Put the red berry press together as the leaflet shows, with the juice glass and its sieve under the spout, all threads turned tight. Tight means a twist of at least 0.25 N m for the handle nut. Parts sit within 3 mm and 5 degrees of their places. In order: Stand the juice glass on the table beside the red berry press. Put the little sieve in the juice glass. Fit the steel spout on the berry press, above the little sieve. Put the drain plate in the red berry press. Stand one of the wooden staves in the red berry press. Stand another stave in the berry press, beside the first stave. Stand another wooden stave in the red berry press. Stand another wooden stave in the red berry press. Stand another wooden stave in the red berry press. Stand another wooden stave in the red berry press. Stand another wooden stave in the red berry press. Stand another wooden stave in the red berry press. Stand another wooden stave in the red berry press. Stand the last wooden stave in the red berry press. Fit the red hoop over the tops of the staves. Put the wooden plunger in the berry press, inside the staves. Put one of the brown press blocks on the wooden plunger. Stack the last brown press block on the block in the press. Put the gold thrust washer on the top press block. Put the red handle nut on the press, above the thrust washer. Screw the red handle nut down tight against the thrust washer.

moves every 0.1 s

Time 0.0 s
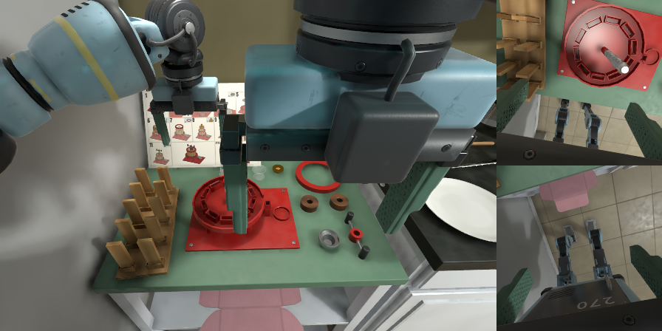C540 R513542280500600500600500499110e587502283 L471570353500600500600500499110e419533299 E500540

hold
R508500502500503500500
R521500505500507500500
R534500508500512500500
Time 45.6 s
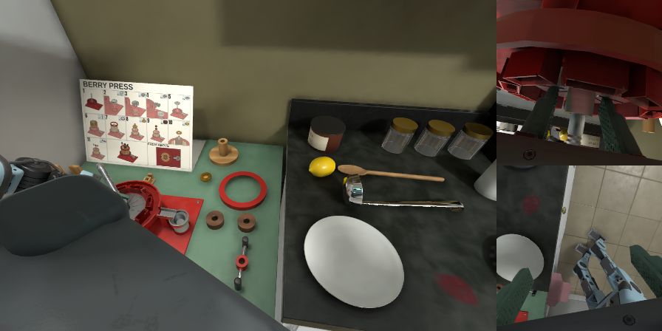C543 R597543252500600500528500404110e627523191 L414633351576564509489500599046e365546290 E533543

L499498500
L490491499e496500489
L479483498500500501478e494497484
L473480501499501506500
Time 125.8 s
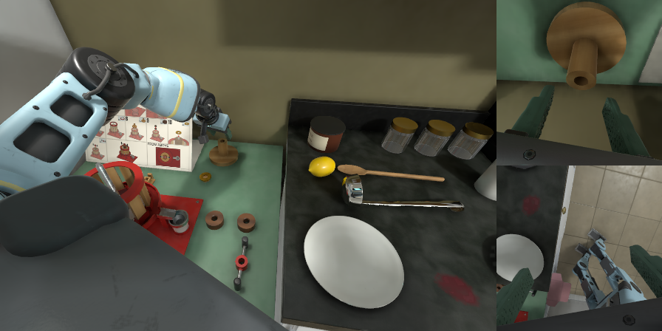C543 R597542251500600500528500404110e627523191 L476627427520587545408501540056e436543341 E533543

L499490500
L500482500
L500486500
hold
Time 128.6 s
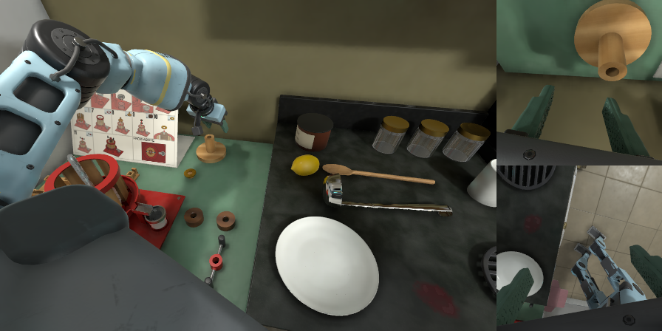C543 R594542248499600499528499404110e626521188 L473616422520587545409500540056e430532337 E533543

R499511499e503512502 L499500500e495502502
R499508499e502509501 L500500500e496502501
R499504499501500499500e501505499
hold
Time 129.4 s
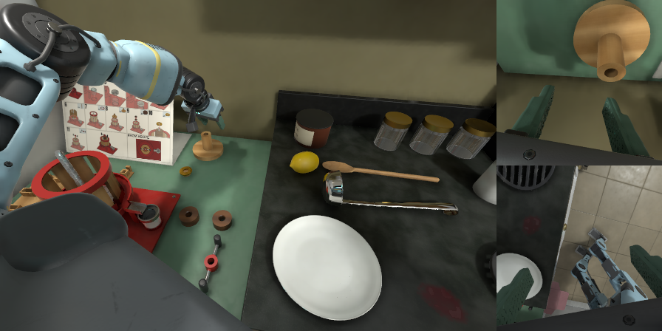C543 R592540244500600500528500404110e625521185 L471612420520587545409500540056e426528335 E533543

L498502501
L490506504500501500500
L482511506500502500500
L480512507500502500500
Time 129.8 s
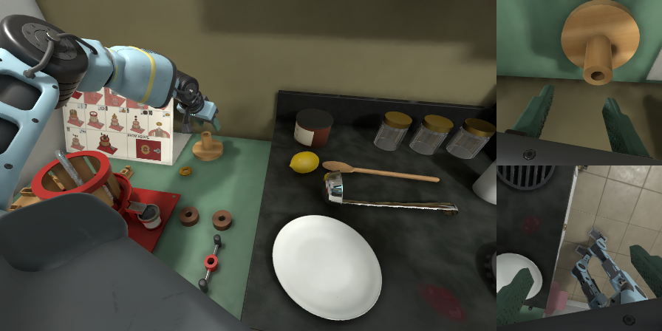C543 R592540244500600500528500404110e625521185 L466615422521587545409500542056e424531336 E533543

L484510506500502500500
L491505503
hold
L500500500
hold
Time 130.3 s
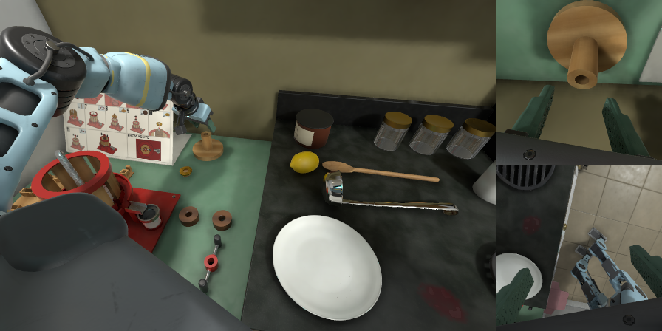C543 R592540244500600500528500404110e625521186 L463616423522587545410500543056e422535336 E533543

L500503500
L500512498
L500520497
L500522498
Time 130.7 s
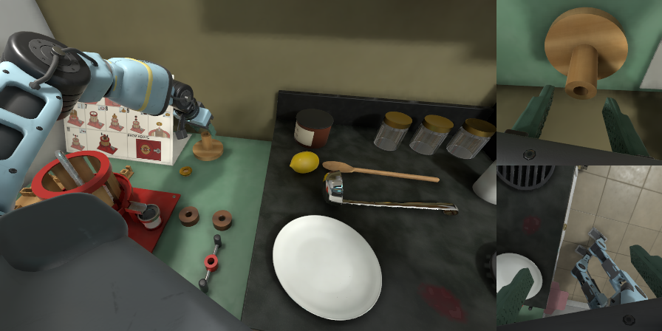C543 R592540244500600500528500404110e625521186 L463621423522587545410500543056e423537336 E533543

L500519499501500500500
L500511499
hold
hold
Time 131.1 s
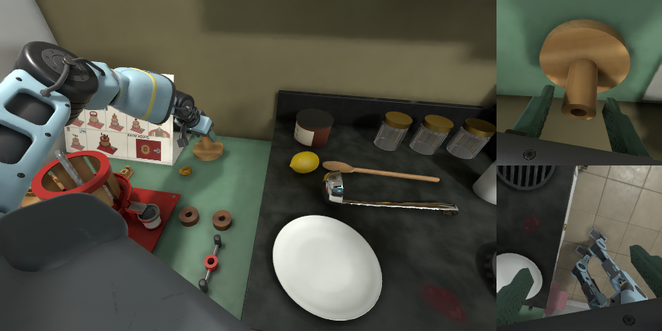C543 R592540244500600500528500404110e625521185 L463626422522586545410500543056e424540337 E533543

L500500500500500500460
L500500500500500500460
L500500500500500500460
L500500500500500500462
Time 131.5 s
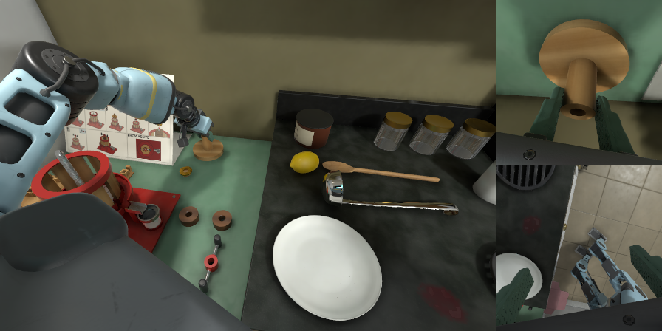C543 R592540244500600500528500404110e625521185 L463626422522586546410500543036e424540337 E533543

hold
hold
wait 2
L500494500
L499487499
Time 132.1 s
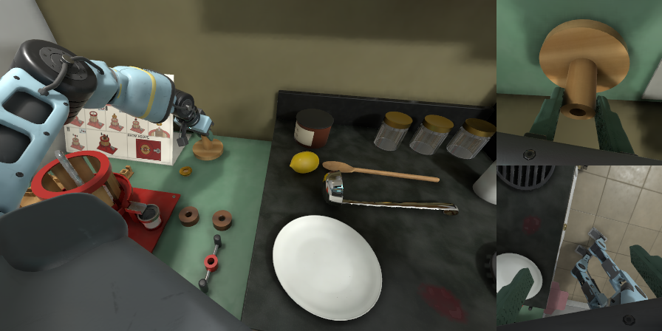C543 R592540244500600500528500404110e625521185 L463625422522586545410500543035e423539336 E533543

L495475492500502500500
L490466482500504500500
L485461475500505500500
L482463470499506500500e457474477
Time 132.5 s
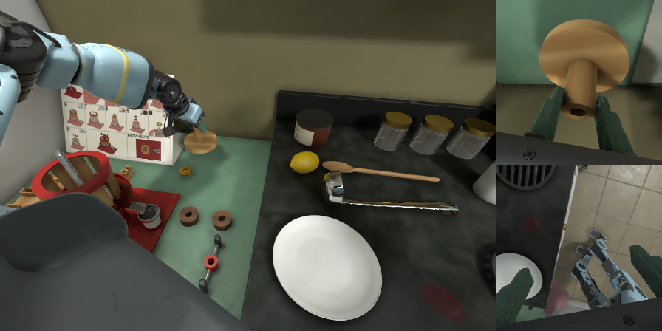C543 R592540244500600500528500404110e625521186 L458610414524586544413499549035e413527332 E533543

L481465468499507500500e453483474
L482465469499507500500
L483465469499507500500
L482465469499507500500
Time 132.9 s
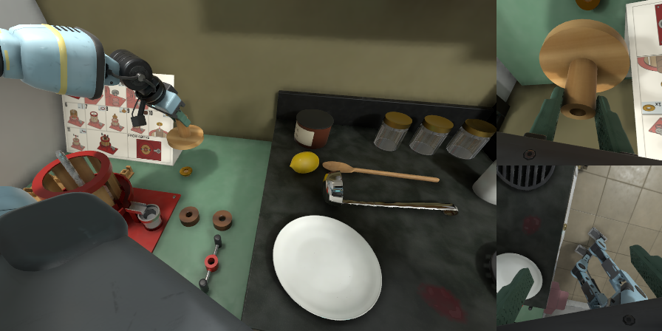C543 R592540245500600500528500404110e625521185 L449595400529587541418500558035e394522320 E533543

L483465468500507500500e454526469
L483466468500506500500e456551471
L482471469499506499500
L484476469499507499500e482574483
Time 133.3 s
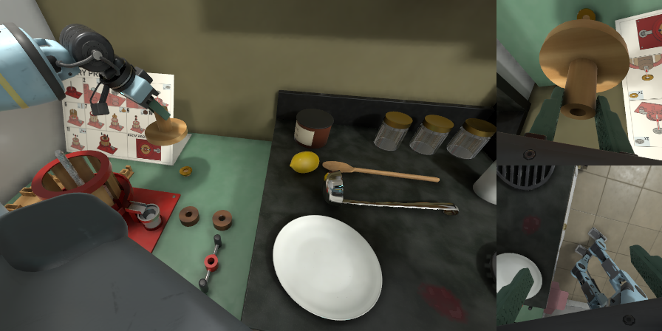C543 R592540244500600500528500404110e625521185 L441580386533586538424500566035e376541308 E533543

L483482465500507500500e493574484
L477488460500506501500e497563480
L474488457500507500500e498548478
L473486458499507500500
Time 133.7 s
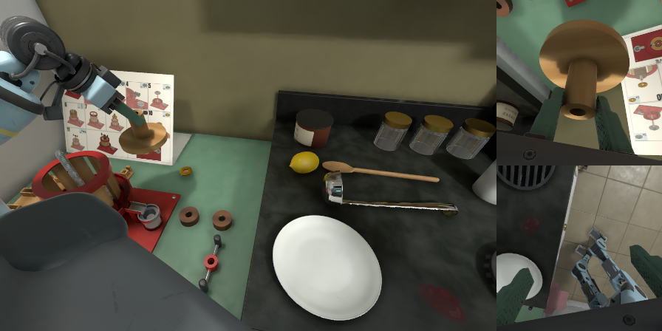C543 R592540245500600500528500404110e625521185 L431574369537586535431500573035e373569299 E533543

L474484458499507500500
L475484458499507500500e493513479
L475484458499507501500e487502475
L475483458499507501500e486498474
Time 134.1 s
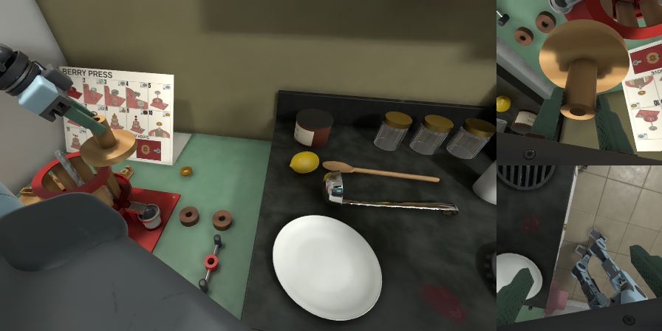C543 R592540245500600500528500404110e625521185 L420567351540586531439500579035e371576290 E533543

L478485464500506500500e488497476
L483489472500504500500e491498481
L490493483499503500500e495498489
hold
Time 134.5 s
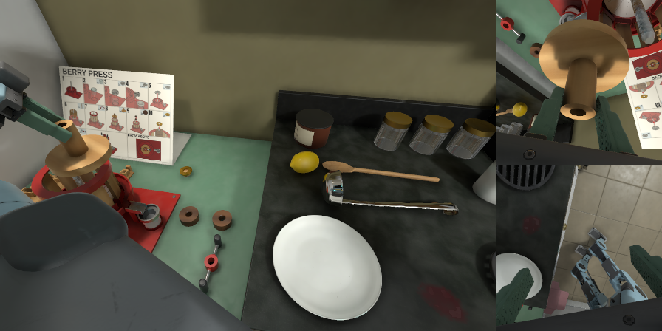C543 R592540245500600500528500404110e625521186 L414563340542586529444500583035e367575282 E533543

hold
hold
L489498504e497495497
L477498509e494492492
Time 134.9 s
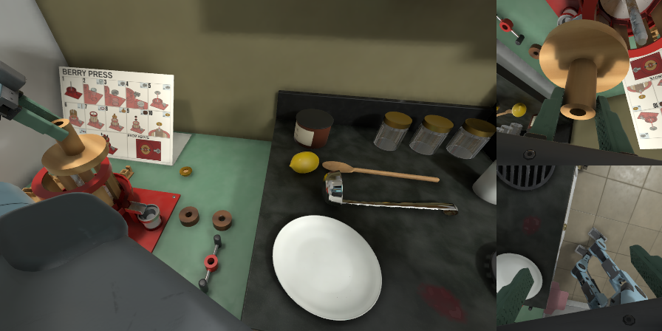C543 R592540245500600500528500404110e625521185 L410563342541587528444500583035e366574281 E533543

L470499513e492488490
L467499515e492485491
L469499514e493485492
L475499511e494486493
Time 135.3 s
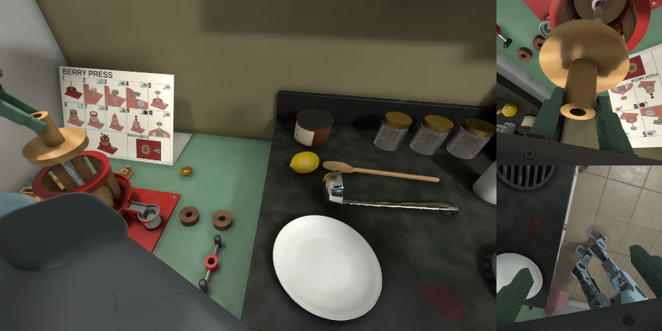C543 R592540245500600500528500404110e625521185 L397563348542586528444500583035e363568278 E533543

L485505506e496494492
L495511501e497499490
L499513500e496497487
L500514500e496497486
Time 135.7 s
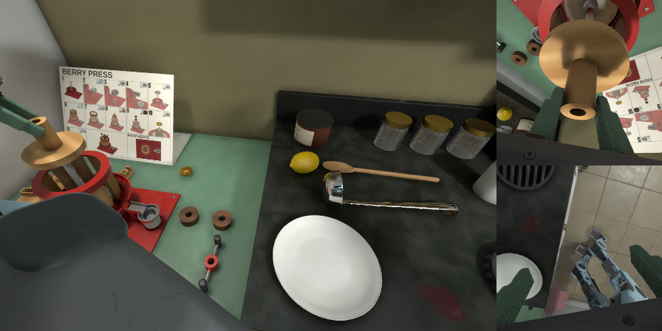C543 R592540244500600500528500404110e625521185 L395567349542586528444500583035e361566273 E533543

L500521500e498504486
L500528500e499507485
L500531500e500510485
L499533499
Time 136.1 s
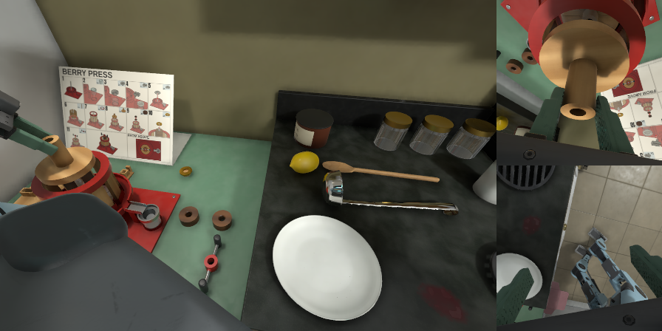C543 R592540244500600500528500404110e625520185 L395580349542586528444500583035e361568267 E533543

L499534500
L499534500
L499534499
L499533500
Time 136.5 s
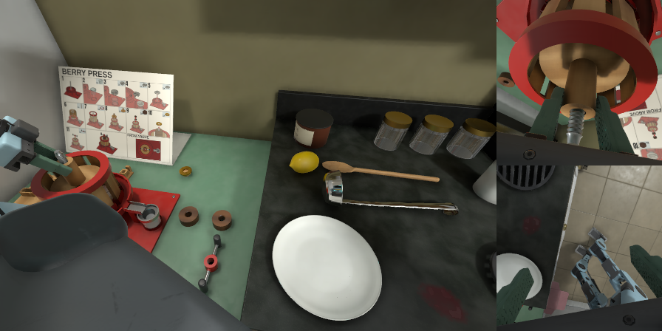C543 R592540244500600500528500404110e625520185 L395595349542586528444500583035e361573262 E533543

L499528500
L499521499
L499511500
hold
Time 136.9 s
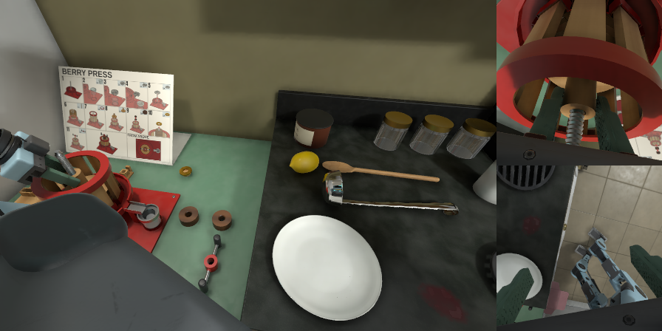C543 R592540244500600500528500404110e625521186 L395602349542586528444500583035e362575260 E533543

L499501500
hold
L499501500500500501517
hold
hold
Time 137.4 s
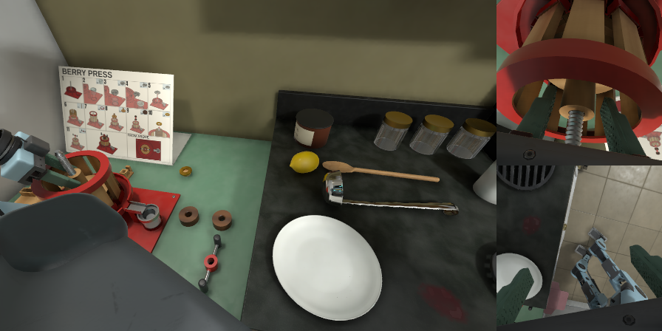C543 R592540244500600500528500404110e625521185 L395602349541587528444500583052e362575259 E533543

hold
L500498499
L494487496
L491476493500500500522
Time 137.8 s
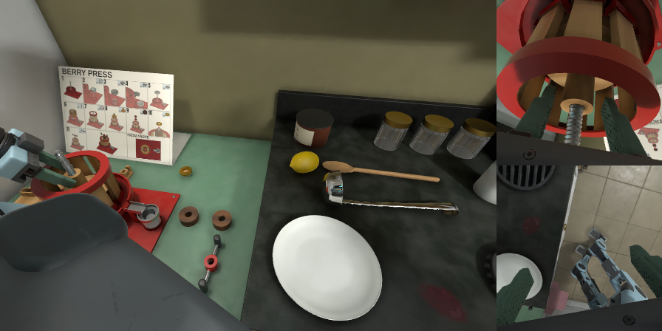C543 R592540244500600500528500404110e625521185 L393599348541587528444499583052e362575259 E533543

L501474497498499502500
L517477504497500505500
L532487511496500506500
L542497514495500506500
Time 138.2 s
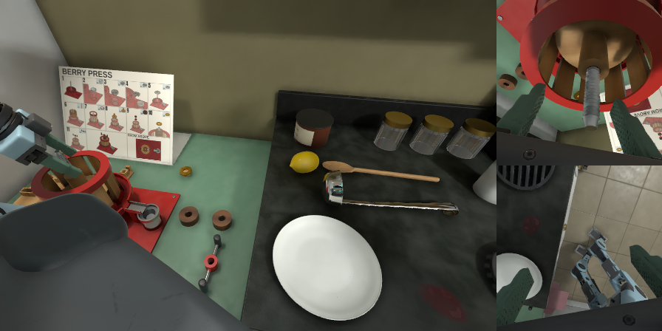C543 R592540244500600500528500404110e625521185 L402591350535591524443500582074e361569266 E533543

L545501515495500506500
L545502514496500506500
L545506512496500507500
L544512508495500507500
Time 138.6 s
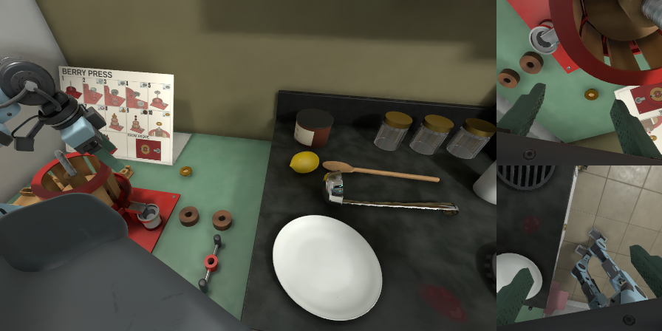C543 R592540244500600500528500404110e625521186 L422593356525595518443500582074e363560284 E533543

L540521503495500507500
L537529497495500507500
L533534492496500506500
L530537490496500506500
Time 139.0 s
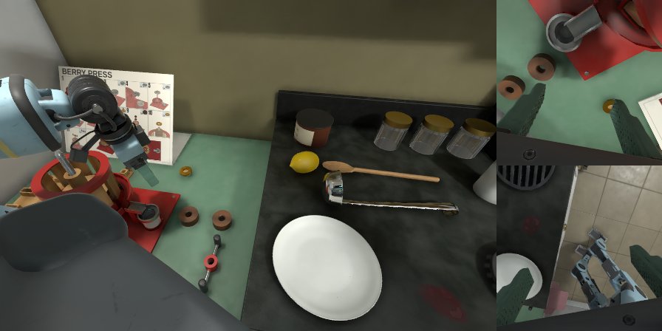C543 R592540244500600500528500404110e625520185 L438606354514598510443499582074e369551299 E533543

L528538489496500506500
L529538489495500506500
L528537490495500506500
L527536490496500506500
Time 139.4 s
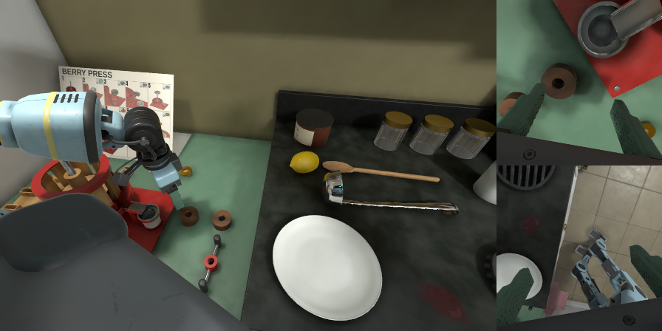C543 R592540244500600500528500404110e625520185 L451623349504600503443500582074e381544314 E533543

L522530491497500505500e535488530
L516521493498500503500e527489521
L508511497499500501500e516495511
hold
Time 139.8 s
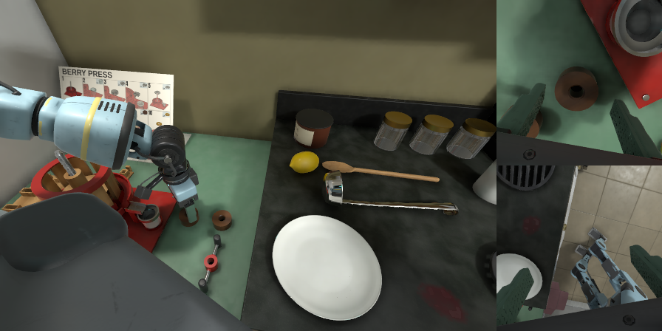C543 R592540244500600500528500404110e625521186 L457632347500600500443500582074e393540324 E533543

hold
hold
L501509499
L502517498e513496508
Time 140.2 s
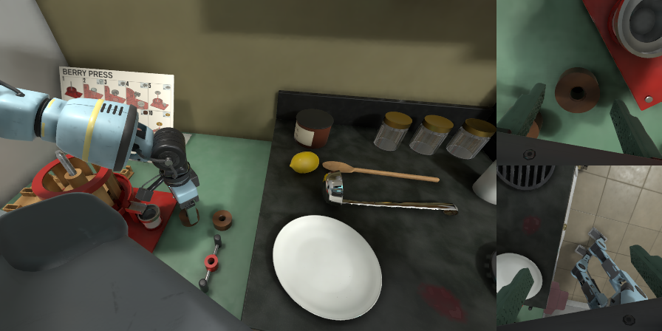C543 R592540245500600500528500404110e625521186 L457634347500600500443500582074e394540324 E533543

L501521499e515498509
L501518500e512501507
L500511499e507500504
L499503500
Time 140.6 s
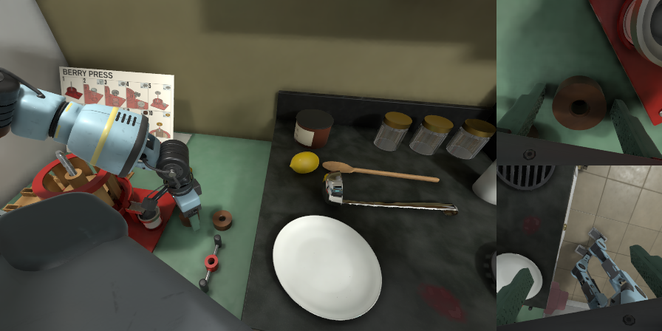C543 R592540245500600500528500404110e625521185 L458641347500600500443500582074e399540327 E533543

hold
L500500500499500500460
L501500500499500500460
L500500500500501500460
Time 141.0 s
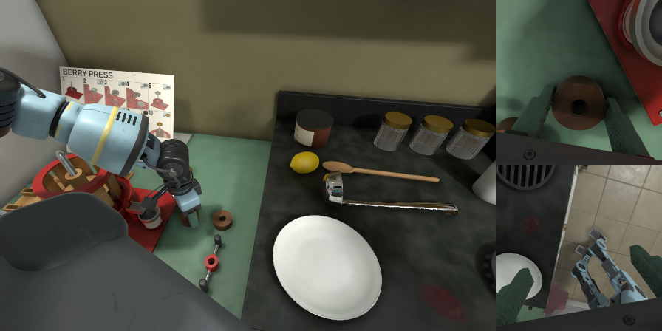C543 R592540245500600500528500404110e625521186 L458641347500600500443500582052e399540328 E533543

L500500500500500500460
L500499500500500500490
L500499500500500500490
L500500500500500500490
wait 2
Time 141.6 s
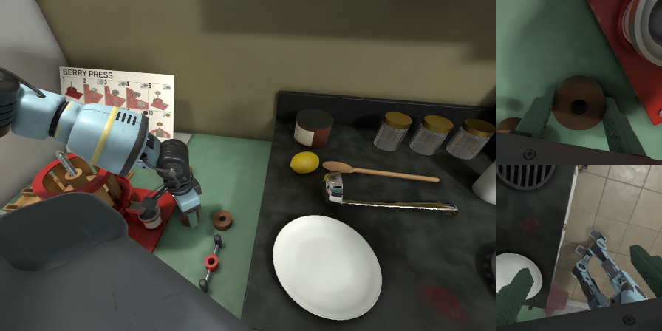C543 R592540245500600500528500404110e625521186 L458641347500600500443500582052e399540328 E533543

hold
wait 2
L500494500
L499486500
L494471500
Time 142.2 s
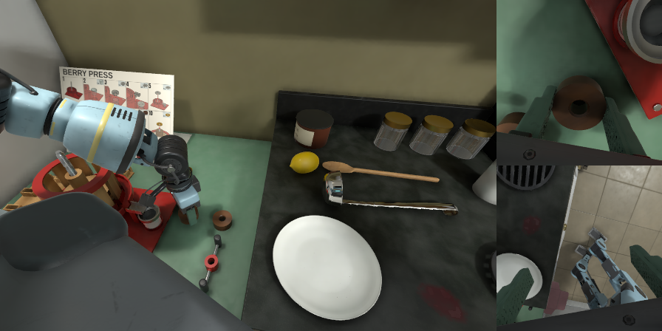C543 R592540245500600500528500404110e625521185 L457636347500600500443500582052e398539326 E533543

L487458501
L481452501
L478451500
L477450501
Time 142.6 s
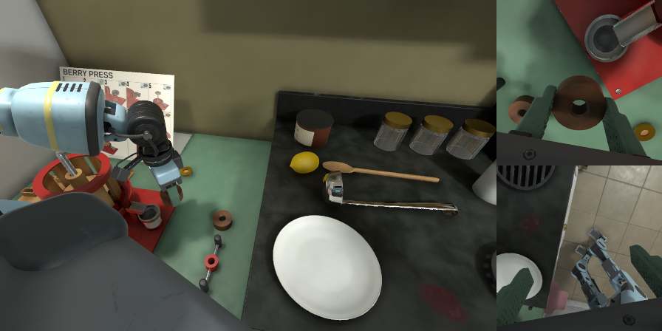C543 R592540245500600500528500404110e625521186 L449615347501600500443500582052e383539316 E533543

L477451501
L477450501
L477450501
L477450501
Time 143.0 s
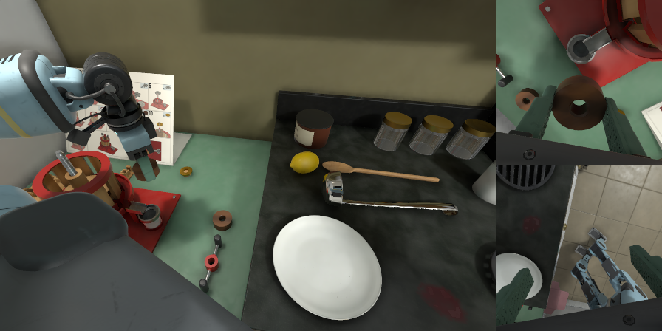C543 R592540245500600500528500404110e625521186 L439593347501600500444500583052e374546306 E533543

L476451502500500501500
L472454502
L468462502
L467479502e494511491
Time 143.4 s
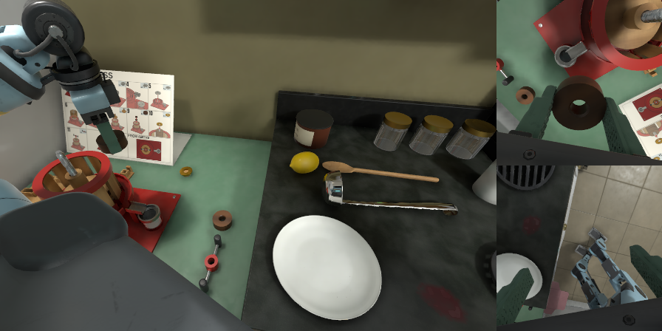C543 R592540245500600500528500404110e625521186 L426575348501600501444500583052e372551303 E533543

L467496502e490508485
L466503501e488505481
L459504502e487502478
L451506502e487504475
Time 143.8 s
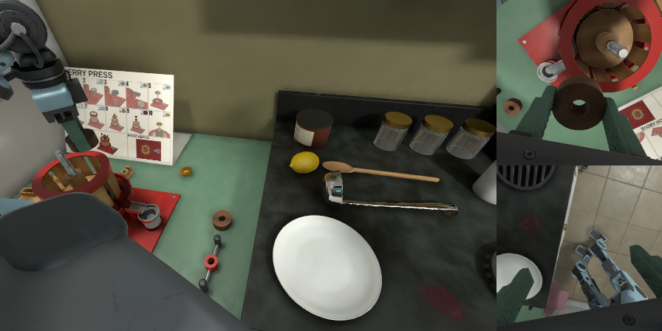C543 R592540245500600500528500404110e625521185 L409576349500600500444500583052e367553295 E533543

L453506502e489504477
L462504501e492503482
L477503501
hold
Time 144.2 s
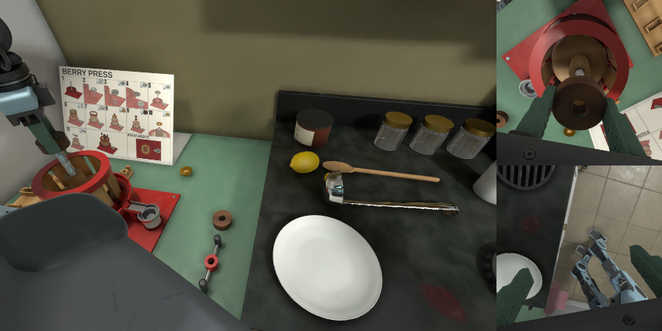C543 R592540244500600500528500404110e625521186 L395577349500600500443500582052e364555287 E533543

hold
hold
L499503498
L499506497
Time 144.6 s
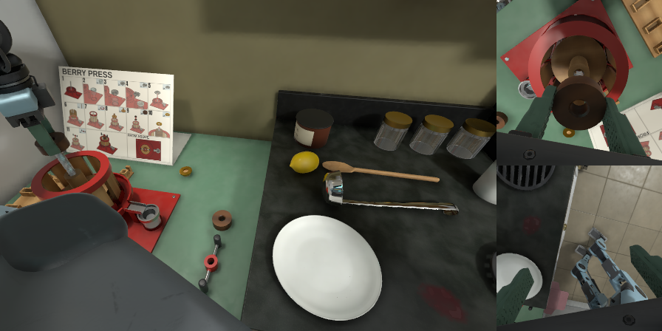C543 R592540244500600500528500404110e625521185 L395578349500600500443500582052e363555286 E533543

L499510497e497498493
L500513499e496495492
L500516500
L500520500
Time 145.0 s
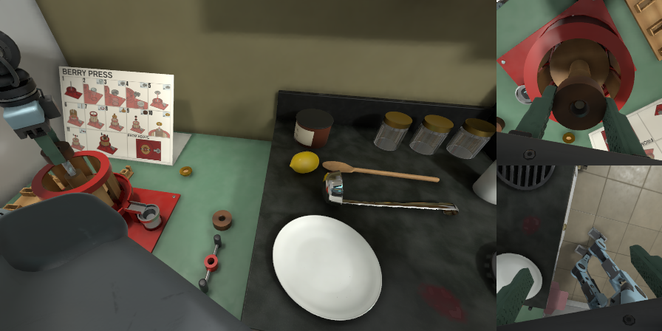C543 R592540244500600500528500404110e625521186 L395584348500600500444500583052e362554284 E533543

L500524500
L500527499
L500524499
L500519499
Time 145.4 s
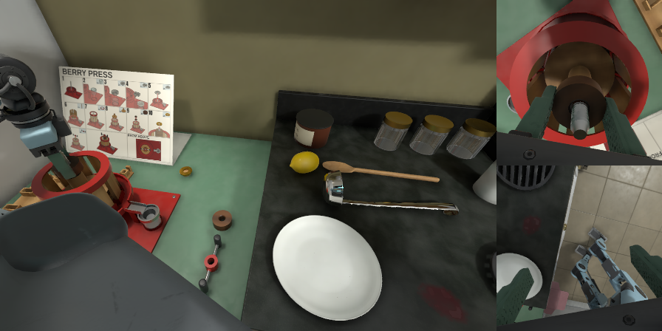C543 R592540244500600500528500404110e625521185 L395595348500600500443500582052e361556281 E533543

L500511499
hold
hold
L500501500500500500518
hold
